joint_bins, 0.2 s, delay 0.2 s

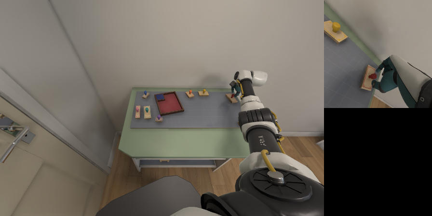R joints 45 50 40 36 -54 -20, 479 -743 69, -7 -19 -98, 94 -35 0, 16, tips 15 25 124, 15 68 125, 6 43 74, -10 40 66, -21 39 60. Torso joints 306. Base. Camera 98 -37 622, 60 -26 -76, -38 -93 2

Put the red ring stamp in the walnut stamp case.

133 126 120 127 132 123 22 128 128 128 128 127 128 128 128 128 128 128 128 128 128 128 128 128 128 128
